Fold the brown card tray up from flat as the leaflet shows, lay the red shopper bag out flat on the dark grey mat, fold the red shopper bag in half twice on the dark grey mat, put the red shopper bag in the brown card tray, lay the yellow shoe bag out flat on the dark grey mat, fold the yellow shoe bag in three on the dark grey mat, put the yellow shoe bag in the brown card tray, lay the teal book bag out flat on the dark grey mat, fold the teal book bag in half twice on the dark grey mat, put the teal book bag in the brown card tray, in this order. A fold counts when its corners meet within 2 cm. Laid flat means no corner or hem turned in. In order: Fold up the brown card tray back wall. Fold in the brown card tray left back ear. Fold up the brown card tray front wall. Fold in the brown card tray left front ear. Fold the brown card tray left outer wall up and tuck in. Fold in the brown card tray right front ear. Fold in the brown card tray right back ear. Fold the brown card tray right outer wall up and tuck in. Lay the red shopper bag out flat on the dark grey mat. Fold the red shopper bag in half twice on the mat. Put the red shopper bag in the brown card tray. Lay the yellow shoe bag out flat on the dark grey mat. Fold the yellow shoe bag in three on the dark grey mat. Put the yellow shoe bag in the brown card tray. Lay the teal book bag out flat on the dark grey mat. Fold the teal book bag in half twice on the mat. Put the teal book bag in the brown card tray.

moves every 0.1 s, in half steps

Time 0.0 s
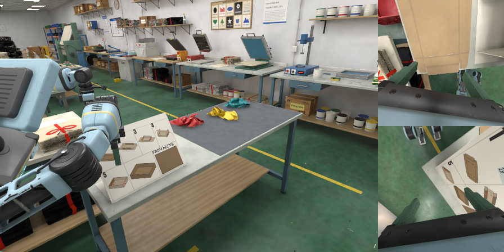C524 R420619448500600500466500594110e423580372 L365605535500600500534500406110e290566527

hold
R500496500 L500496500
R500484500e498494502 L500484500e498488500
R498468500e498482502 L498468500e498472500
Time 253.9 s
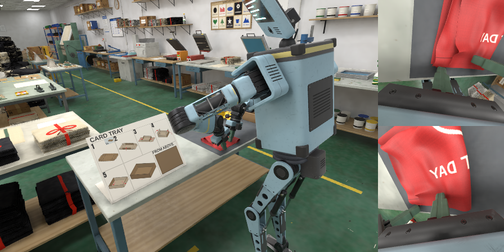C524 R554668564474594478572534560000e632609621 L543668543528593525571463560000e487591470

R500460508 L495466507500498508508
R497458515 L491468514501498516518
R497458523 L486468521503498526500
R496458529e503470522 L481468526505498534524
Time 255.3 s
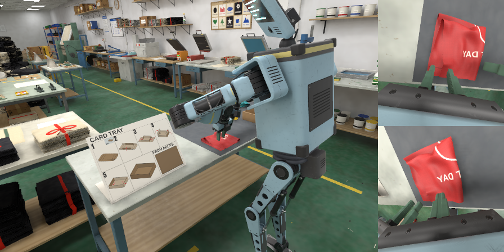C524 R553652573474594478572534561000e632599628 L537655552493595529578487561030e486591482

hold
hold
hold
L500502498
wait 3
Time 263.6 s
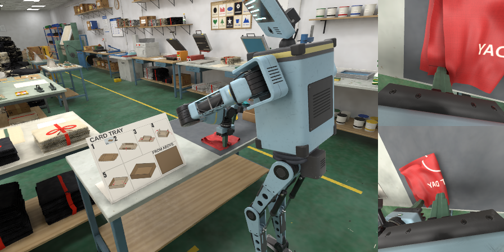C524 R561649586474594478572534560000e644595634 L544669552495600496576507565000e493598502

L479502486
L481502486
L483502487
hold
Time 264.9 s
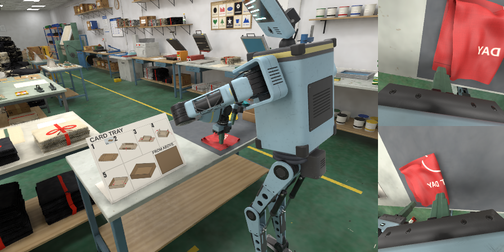C524 R561649586474594478572534560000e644595634 L537660548494599510577498564000e487591489

L495478497522500497500
L500492500508500498500
hold
hold
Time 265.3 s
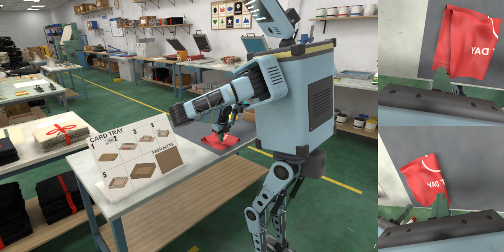C524 R561649586474594478572534560000e644595634 L537658548495598519577491563000e486590484

R508496511 L520500516498500492500
R519490523 L542500534498500482500e506506538
R523488530 L552500542499502478500e509508543
R520488528 L551498540499502478500
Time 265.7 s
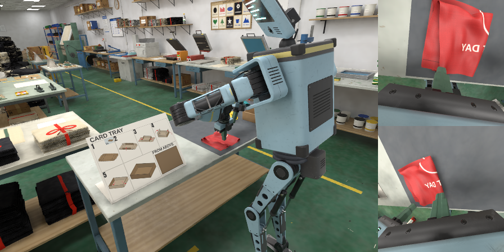C524 R564647590473594478572534560000e648593635 L544658554506598518576484563000e487591490

R520490527 L551500538497502478500
R519488525 L547502537498502480500
R513494516 L534516528500500488500
L520534516
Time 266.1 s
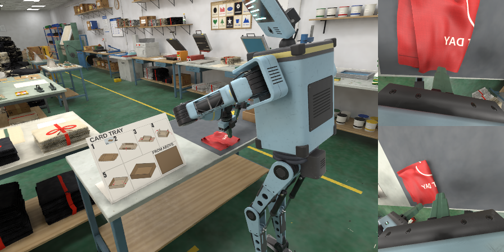C524 R568645595473594478572534560000e654591637 L554659561519597517574475562000e490596497

R500500500 L509544506
L503542504
L502532502
L500522500e503504504
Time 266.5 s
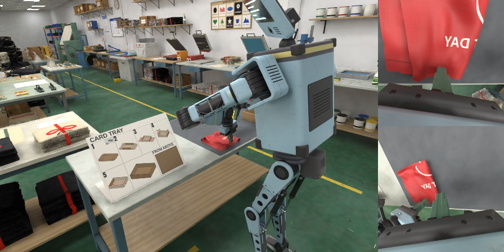C524 R568645595474594478572534561000e654591637 L555668563519597517574474562000e493600498

L500510500
hold
hold
hold
L493502495
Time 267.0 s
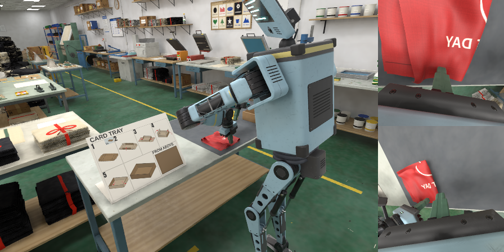C524 R568645595474594478572534560000e654591637 L555669563519597517574474562000e493600498

L486502491
L483502487
L481502488
L481502488
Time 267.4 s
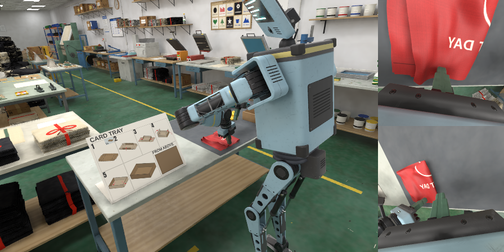C524 R568645595474594478572534560000e654591637 L552669560519597517574474562000e491599495

L481502488
L479502486
L479498488
L486486491
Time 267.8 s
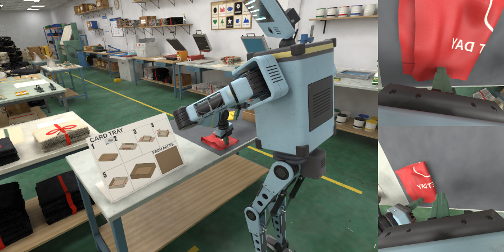C524 R568645595474594478572534560000e654591637 L548669558519597517574474562000e490597490

L493474495
L492468493500500502500
L485468489501500506500
L475472477504500511500
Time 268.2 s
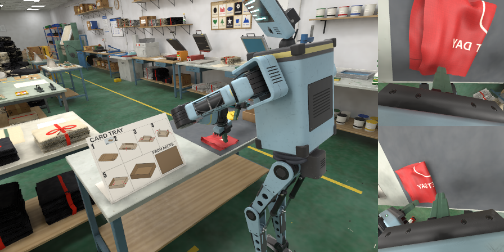C524 R568645595474594478572534560000e654591637 L546663556518597517574475562000e488594488

L464476465508500517500
L459476460508500521500e488472453
L460476463508498521500e489472455
L475486479
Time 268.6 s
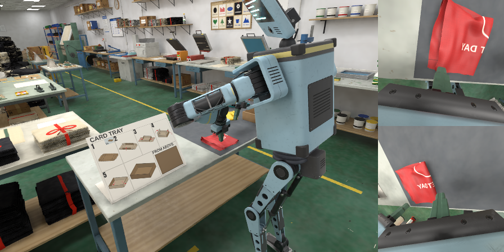C524 R568645595474594478572534561000e654590637 L538657549505597523577481561000e485588478

L492498491501500504500
hold
hold
hold
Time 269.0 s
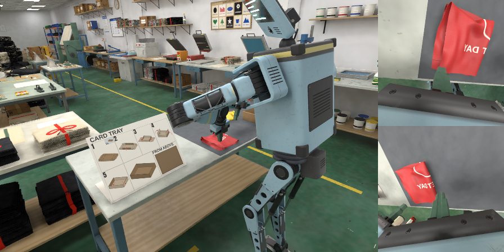C524 R568645595474594478572534560000e654591637 L536656547502597525577483561000e485588477

B499505500
B498513500
B498521500
L497502496 B497526501
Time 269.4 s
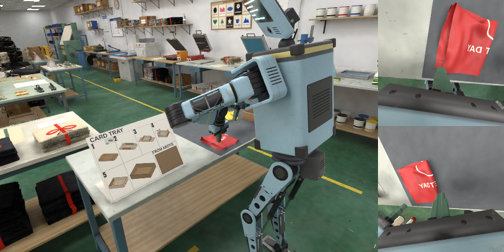C524 R565645591473594478572534560000e650591633 L533656544501597524577483561000e481588473

B497528501
B497526500
B497521500
B498513500
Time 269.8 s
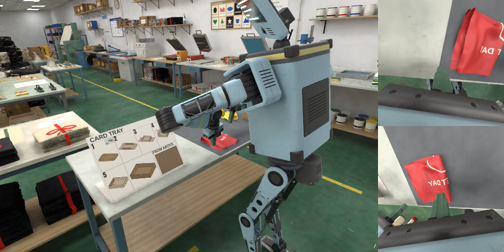C524 R556645582474594478572534561000e642591625 L524657535502597525577483561000e474588465

hold
hold
R488506470510500488517 L490488490500502490500 B500500500
R472512432519500476533 L474478473501502477500
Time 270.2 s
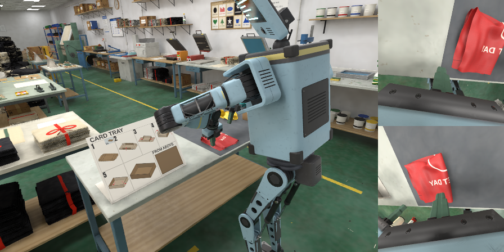C524 R555646580477595481573530561000e637591623 L524655534505597524577481561000e472586461

R460512414525500472500 L464474463504502471500
R463512418525500472537 L466474466504502471500
R470512425523500473500 L472470473503502473500
R471514428521500475500 L474472475503502477500
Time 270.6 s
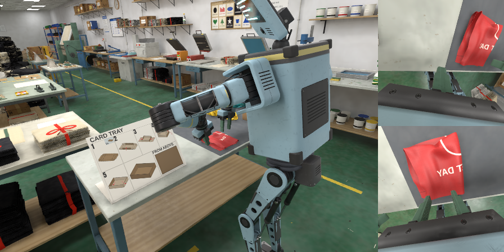C524 R547649562498600498576503564050e608592612 L516650526526593526572464559000e473576444

R463524438513500485500 L482484481503500485500
R460534453
R460540463
R461536471500500500500
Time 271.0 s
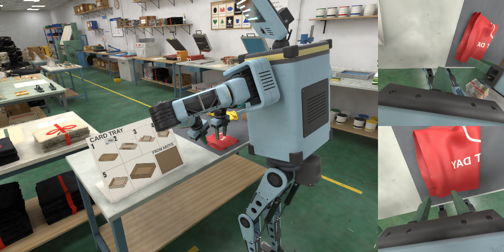C524 R538655550505600504576493564050e594595599 L514648523532591527569458559000e474574439

R476522481
R492506491
hold
hold
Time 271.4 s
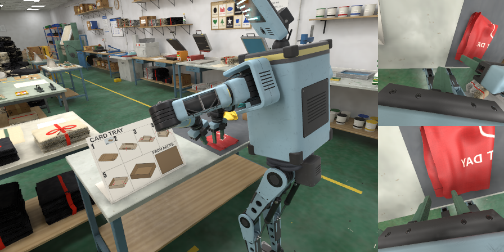C524 R535658548506600505576493564050e591596595 L514648523532591527569458559000e474574439

hold
hold
R490526490498500502490
R484550481496500503500
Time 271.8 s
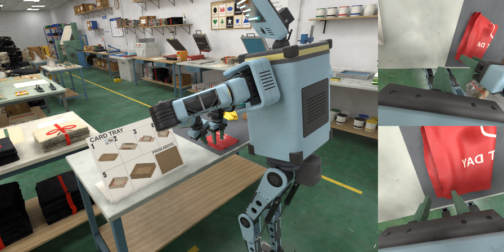C524 R534660547505600504576494564048e591597594 L514648524532591527569458559000e474574439

R489552484 L500500500
R495542495
R498532498
R500522500
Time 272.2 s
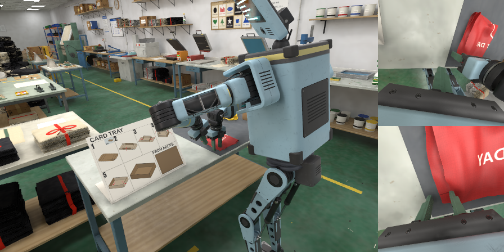C524 R532670545504600503576495564040e590601590 L514648524532591527569458559000e474574439

hold
R502508502
hold
hold
R505508503500500500496
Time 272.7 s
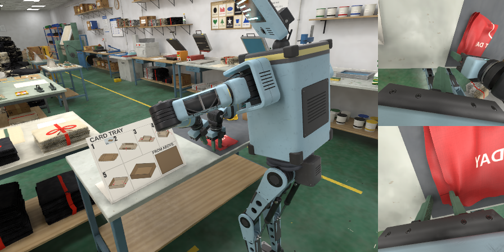C524 R532670545504600503576495564041e590601590 L514648523532591527569458559000e474574439

R505506505500500500491
R508506507502500500500
R507506505502500498494
R508506507502500498500
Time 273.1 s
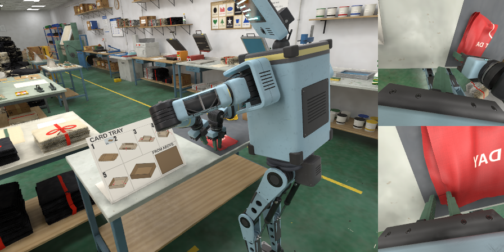C524 R533670546505600504576493564026e591601591 L514648523532591527569458559000e474574439

R508506507502500498493
R508506509504500497500
R508506507504500497492
R508506507
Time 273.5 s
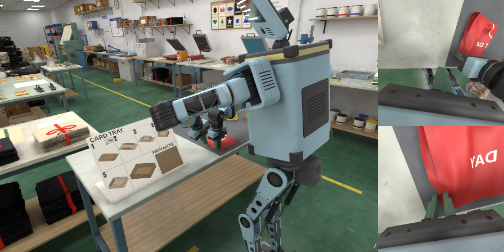C524 R534670547506600506576491565012e591601591 L514648523532591527569458559000e474574439

R508506507502500498494
R510506508502500498494
R510510510
R510510510500502498500
